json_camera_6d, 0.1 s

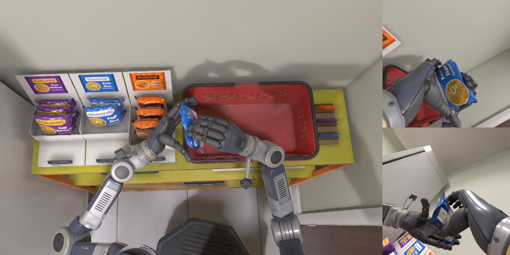R 8 16 937, -94 -29 18, -15 -12 -98, 76, tips 15 1 124, 21 92 125, 4 91 125, -13 87 121, -28 88 109. L 9 4 947, 96 2 -29, -8 98 -19, 96, tips 15 34 108, 21 -128 109, 4 -129 110, -13 -128 106, -30 -122 87. Base. Camera 2061, 0 -26 -96
{"right": {"position": [0.008, 0.016, 0.937], "rotation": [-0.305, 0.950, -0.072, -0.152, -0.123, -0.981], "gripper": 0.076, "thumb": [0.015, 0.001, 0.124], "index": [0.021, 0.092, 0.125], "middle": [0.004, 0.091, 0.125], "ring": [-0.013, 0.087, 0.121], "little": [-0.028, 0.088, 0.109]}, "left": {"position": [0.009, 0.004, 0.947], "rotation": [-0.283, -0.204, -0.937, -0.075, 0.979, -0.190], "gripper": 0.096, "thumb": [0.015, 0.034, 0.108], "index": [0.021, -0.128, 0.109], "middle": [0.004, -0.129, 0.110], "ring": [-0.013, -0.128, 0.106], "little": [-0.030, -0.122, 0.087]}, "base": [0.000, 0.000, 0.000]}

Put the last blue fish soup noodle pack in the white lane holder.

{"right": {"position": [0.008, 0.016, 0.938], "rotation": [-0.304, 0.950, -0.072, -0.153, -0.123, -0.981], "gripper": 0.073, "thumb": [0.015, 0.002, 0.125], "index": [0.021, 0.091, 0.126], "middle": [0.005, 0.092, 0.125], "ring": [-0.013, 0.086, 0.121], "little": [-0.028, 0.088, 0.109]}, "left": {"position": [0.025, 0.005, 0.942], "rotation": [-0.284, -0.204, -0.937, -0.075, 0.979, -0.190], "gripper": 0.096, "thumb": [0.015, 0.034, 0.108], "index": [0.021, -0.128, 0.109], "middle": [0.004, -0.129, 0.110], "ring": [-0.013, -0.128, 0.106], "little": [-0.030, -0.123, 0.085]}, "base": [0.000, 0.000, 0.000]}
